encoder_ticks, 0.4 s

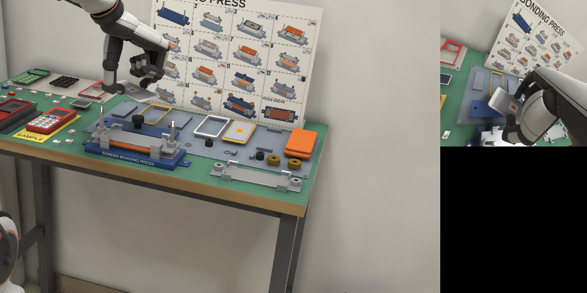R joints -10 -2 106 -42 55 33, 617 35 109, 0 -1 -100, 91 -41 0, 26, tips 23 34 156, 23 100 158, 9 63 95, -14 59 85, -30 57 77. Torso joints 309. Base. Camera -388 -464 523, 87 25 -43, 32 -94 9
1940,2021,3257,1567,2679,2421,26,23,34,156,23,100,158,9,63,95,-14,59,85,-30,57,77,309,0,0,2048

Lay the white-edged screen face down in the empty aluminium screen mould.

2042,1927,3359,1825,2564,2053,23,23,36,155,23,98,157,9,63,95,-14,59,85,-30,58,76,309,0,0,2048
